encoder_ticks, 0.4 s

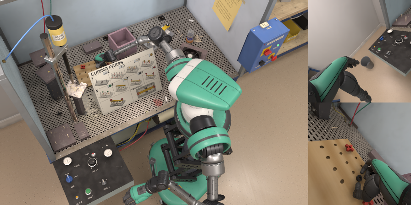R joints 78 85 -102 79 51 -41 78, 443 -652 12, 0 0 -100, 56 -83 0, 17, tips 17 25 107, 17 70 108, 7 44 74, -10 40 66, -22 39 60. L joints 12 55 18 137 56 -99 29, 410 314 254, 0 0 -100, -100 0 0, 96, tips 15 12 123, 21 -106 124, 4 -106 125, -13 -107 122, -28 -104 102. Torso joints 243. Base. Camera 490 709 1758, -16 -49 -86, -97 25 4
2932,3010,884,2941,2630,1581,2936,17,17,25,107,17,70,108,7,44,74,-10,40,66,-22,39,60,2185,2668,2250,3605,2685,922,2374,96,15,12,123,21,-106,124,4,-106,125,-13,-107,122,-28,-104,102,243,0,0,2048

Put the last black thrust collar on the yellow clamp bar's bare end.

2926,3004,882,2935,2628,1587,2941,12,17,30,107,17,65,108,7,44,74,-10,40,66,-21,39,59,2187,2669,2248,3604,2685,922,2374,96,15,12,123,21,-106,124,4,-106,125,-13,-107,122,-28,-104,102,243,0,0,2048
